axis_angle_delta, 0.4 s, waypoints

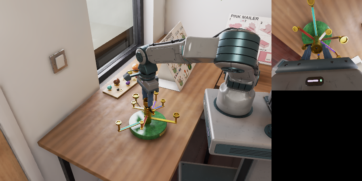R 437 70 155, 0 0 -100, 57 -82 0, 38. Base. Camera 338 831 758, 16 -80 -58, -98 -17 -3

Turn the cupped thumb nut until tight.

position: -0.1 -0.1 0.0; gripper: 0.0
base: 0.0 0.0 0.0
